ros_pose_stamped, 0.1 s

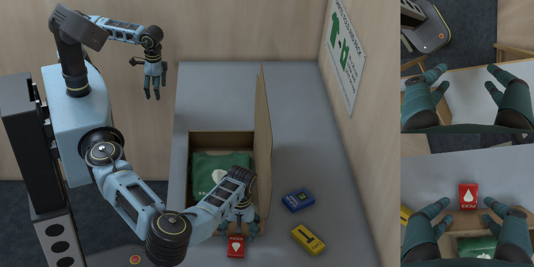R 394 -335 79, 0 0 -100, -91 43 0, 58, tips 19 -38 131, 19 37 131, -19 37 131, -19 -37 131. L 343 331 153, 0 0 -100, 51 86 0, 69, tips 18 42 131, 19 -42 131, -19 -43 131, -19 43 131. Base. Camera 6 -1123 1222, 25 71 -66, 94 -34 -1
right_pose: {position: {x: 0.3943, y: -0.3347, z: 0.0788}, orientation: {x: 0.536, y: -0.844, z: -0.001, w: 0.000}}
right_gripper: {position: 0.0584}
right_thumb: {thumb_x: 0.0187, thumb_y: -0.0378, thumb_z: 0.1310}
right_index: {index_x: 0.0186, index_y: 0.0368, index_z: 0.1313}
right_middle: {middle_x: -0.0186, middle_y: 0.0369, middle_z: 0.1313}
right_ring: {ring_x: -0.0186, ring_y: -0.0370, ring_z: 0.1312}
left_pose: {position: {x: 0.3431, y: 0.3306, z: 0.1526}, orientation: {x: -0.263, y: -0.965, z: 0.000, w: 0.002}}
left_gripper: {position: 0.0685}
left_thumb: {thumb_x: 0.0182, thumb_y: 0.0424, thumb_z: 0.1308}
left_index: {index_x: 0.0186, index_y: -0.0424, index_z: 0.1313}
left_middle: {middle_x: -0.0186, middle_y: -0.0425, middle_z: 0.1310}
left_ring: {ring_x: -0.0186, ring_y: 0.0425, ring_z: 0.1312}
base: {forward: 0.0000, left: 0.0000, turn_left: 0.000}

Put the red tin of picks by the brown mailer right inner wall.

right_pose: {position: {x: 0.3939, y: -0.3353, z: 0.0373}, orientation: {x: 0.534, y: -0.846, z: 0.000, w: -0.001}}
right_gripper: {position: 0.0616}
right_thumb: {thumb_x: 0.0187, thumb_y: -0.0393, thumb_z: 0.1310}
right_index: {index_x: 0.0186, index_y: 0.0388, index_z: 0.1313}
right_middle: {middle_x: -0.0186, middle_y: 0.0386, middle_z: 0.1313}
right_ring: {ring_x: -0.0186, ring_y: -0.0390, ring_z: 0.1312}
left_pose: {position: {x: 0.3428, y: 0.3303, z: 0.1528}, orientation: {x: -0.263, y: -0.965, z: 0.000, w: 0.002}}
left_thumb: {thumb_x: 0.0182, thumb_y: 0.0417, thumb_z: 0.1308}
left_index: {index_x: 0.0186, index_y: -0.0423, index_z: 0.1313}
left_middle: {middle_x: -0.0186, middle_y: -0.0422, middle_z: 0.1310}
left_ring: {ring_x: -0.0186, ring_y: 0.0429, ring_z: 0.1312}
base: {forward: 0.0000, left: 0.0001, turn_left: 0.000}
